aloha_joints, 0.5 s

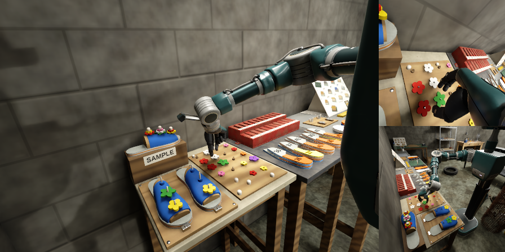R joints 89 19 -109 88 57 -88 120, 601 -48 86, -1 0 -100, 71 -70 0, 41, tips 15 19 124, 24 75 125, 6 75 125, -10 41 64, -22 40 58. Torso joints 722. Base. Camera 39 289 419, 87 -38 -32, -42 -90 -10
[1.555, 0.330, -1.908, 1.533, 0.987, -1.533, 2.098, 0.42, 0.015, 0.019, 0.124, 0.024, 0.075, 0.125, 0.006, 0.075, 0.125, -0.010, 0.041, 0.064, -0.022, 0.040, 0.058, 0.722, 0.000, 0.000, 0.000]

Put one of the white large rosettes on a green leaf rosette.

[1.500, 0.344, -1.944, 1.336, 0.942, -1.353, 1.951, 0.42, 0.015, 0.019, 0.124, 0.024, 0.074, 0.125, 0.006, 0.075, 0.125, -0.010, 0.040, 0.066, -0.021, 0.039, 0.060, 0.723, 0.000, 0.000, 0.000]
